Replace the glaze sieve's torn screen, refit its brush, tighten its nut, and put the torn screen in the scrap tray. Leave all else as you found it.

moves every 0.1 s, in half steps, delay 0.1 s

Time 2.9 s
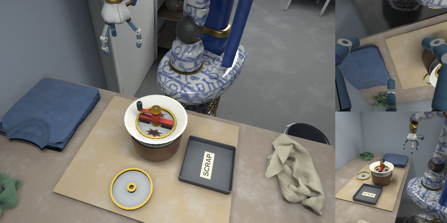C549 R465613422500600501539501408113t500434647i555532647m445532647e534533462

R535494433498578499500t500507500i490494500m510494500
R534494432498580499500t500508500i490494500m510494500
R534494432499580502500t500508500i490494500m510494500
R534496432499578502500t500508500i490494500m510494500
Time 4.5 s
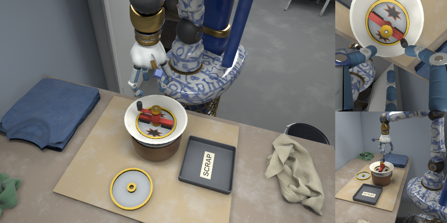C549 R495611366500600501403499526057t500463647i531518647m468518647e519534443

R515524473498524499500
R510520482500514500500
R504510493
R500504497
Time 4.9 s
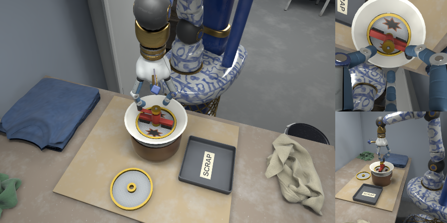C549 R497616361500600501409500541057t500463647i532518647m468518646e516536438

hold
hold
R504516501500510500500t500503500i498499500m502499500
R508534499500520500500t500508500i493496500m507496500
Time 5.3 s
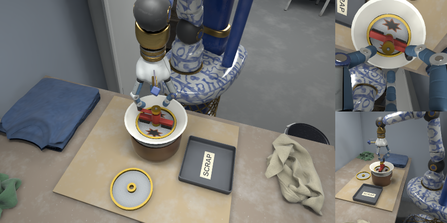C549 R497616361500600501409500541057t500463647i532518647m468518646e516536437

R508546499499518502500t500512500i490494500m510494500
R506546500499510502500t500512500i490494500m510494500
R502534501498504499500t500512500i489494500m510494500
R500522500t500503499i496498499m504498499
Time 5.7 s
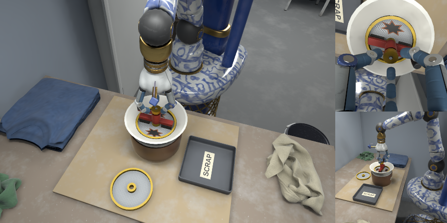C549 R499625360500600500414499551038t500474647i524513647m476514647e515537436

Rt500511496i486492494m513492494
Rt500518491i478487487m522487487
Rt500520490i476486485m524486485
Rm523487486
hold
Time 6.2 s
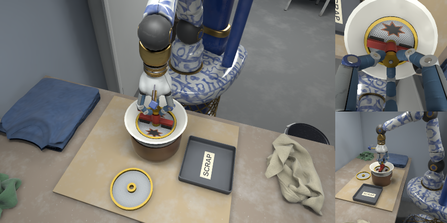C549 R499628360500600500414500551023t500481645i517509645m483510645e515537435

Ri477488486
Rt500515493i481490489m518489490
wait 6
R500498503500488500500
R500498503500472500500
R500498503502458501500t500516492i480489488m520488488
R500498503502450501500t500518491i478487486m523487486
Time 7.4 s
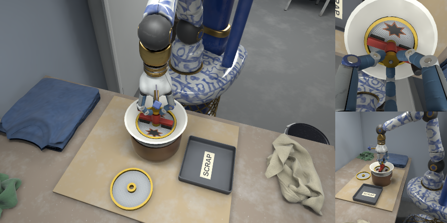C549 R499628360500600500408500540023t500481646i516510645m482509645e514537435

R500498503500440500500t500521489i477484484m527487483
R499498504500432500500t500522488i478482483m530489481e489500504
R500498506500424500500i481481484m532491481
R499496504500418500500i482478484m532493482
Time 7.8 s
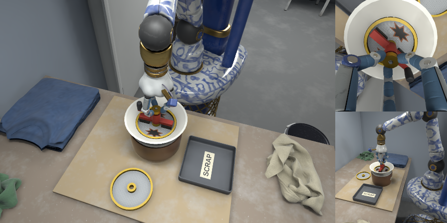C549 R499628360500600500400500497022t500481645i512514645m481503644e513537435

R499496502500410500500t500519490i484477486m527498486
R498496499500404500500t500520489i485473484m529501486
R498496499500400500500t500521488i485469482m530503484
R498496499500406500500i485469482m531503484
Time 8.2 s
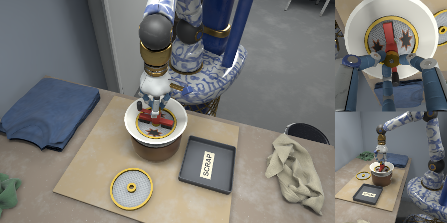C549 R499628361500600500423500436021t500482645i512516645m483501644e512537436

R501496498500440500500t499521488m529501484
R503498497502476501500m526498485
Ri475476481m524497486
R507496495500500500500i472479480
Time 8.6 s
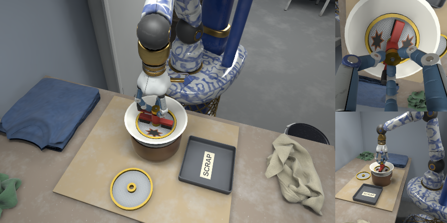C549 R498628361500600500451500413021t500482645i522508646m488508644e510537437

Rt500516492i477485487m516494491
Rt500505498i492494497m506499498
R507494495t500499500i500500501m499500500
R507494495t500499500i501500500m500501500
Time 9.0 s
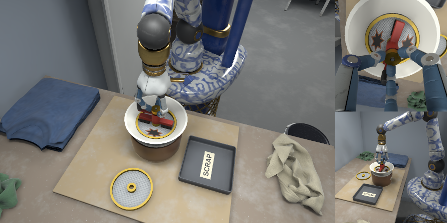C549 R498628361500600500451500413023t500481645i522509646m487507645e510537437

R505494497500502500500t500499499i502500499m500502499
R504492498500510500500t500499499i503501499m501501498
R504490498500522500500i502500500m502501498
R501492498500546500500i500500501
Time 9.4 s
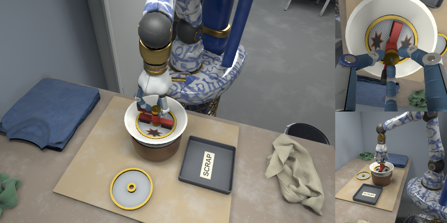C549 R499627361500600500447500415029t500478645i524509646m483510645e511537437

R500498500500572500500i499499500m503500499
R500500500500590500500
R500500500500600500500m500499500
R500500500500606500500
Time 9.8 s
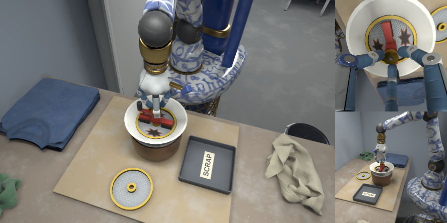C549 R499626361500600500411500455027t500478645i524508646m486511644e513537436

R502500501500608500500
R503500500499608502500
R500500500499608502500m500499500e502500501
R500500500500608500500
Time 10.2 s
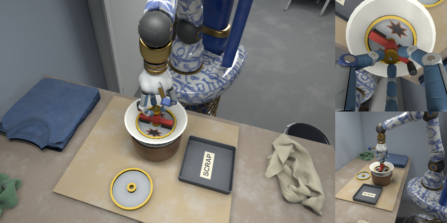C549 R499626361500600500405500532027t500478645i523508646m486511644e515537436

R500500500498608499500m499497500
R501500498500608500500
R500500500500602500500
R500500500500586500500
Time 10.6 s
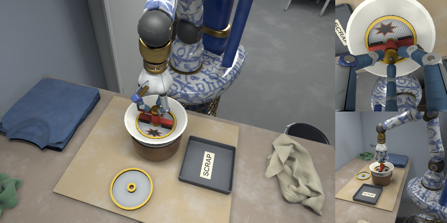C549 R499626361500600501456500590027t500478645i523508646m485510643e515537436

R501500498499568502500
R501502498499558502500
R500502500500550500500e514500496
R500500500500528500500m500499501
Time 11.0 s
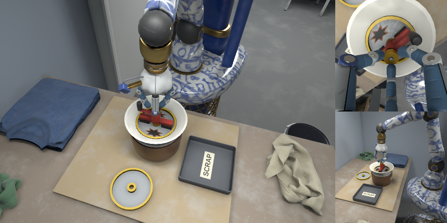C549 R499626361500600500504500600027t500478645i523508646m485509643e517536436

hold
hold
hold
R498506499t500500502i495503501m496502503
R498510499t500501502i494502501
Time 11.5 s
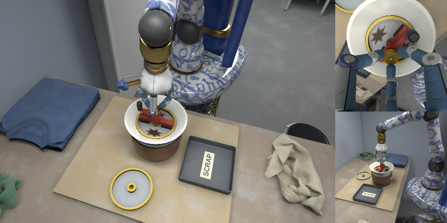C549 R499626361500600500512500599027t500478645i523508646m485509644e518536435

R498510499m496502502
R498510499t500500499i497500499m500500501
R500504500500492500500t500504497i492496496m508495496
R500500500500478500500t500505497i492496495m510494495
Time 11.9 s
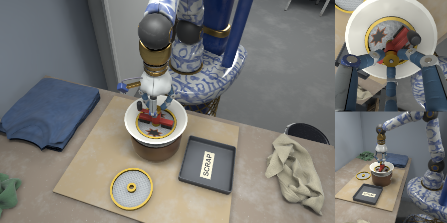C549 R499627360500600500512500599027t500479647i519511647m481511647e518537435

R500500500500454500500t500507498i491495496m511494496
R500498500500430500500t500507498i490494495m512494495
R500498500500406500500t500508497i489493495m514494494
R500500500500390500500t500509496i488493494m515494493
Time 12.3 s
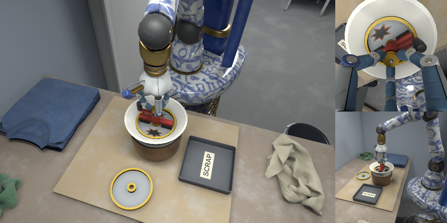C549 R499627360500600500472500596024t500480646i517510646m482509646e517537435

R500498500500382500500i487492493m516493492
R500498500500380500500t500510496i486492493m517492492
R499498502500380500500t500511495i485492492m518492491
R499498502500382500500t500512495i484491491m519491490
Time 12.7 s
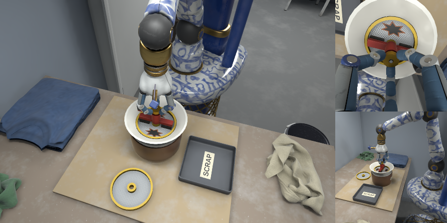C549 R499627360500600500409500542023t500480645i517509646m482509646e516537435

R500498500500382500500t500513494i483491491m519491490
R500498500500380500500t500514494i482491490m520490489
R499498502500380500500
R497498500500380500500
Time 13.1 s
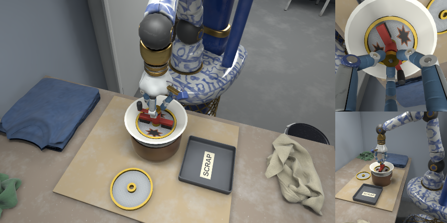C549 R499627360500600500406500467023t500481645i517509646m483509646e515537435

R497498500500382500500
R497498500500382500500
R498500499500382500500
R497498500500382500500
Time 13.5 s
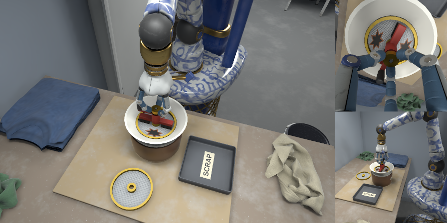C549 R499627361500600500474500403023t500481646i517509646m483509646e513537436

R497498500500380500500e482502503
R498500499502380501500
R498498499500382500500
R498498499500380500500
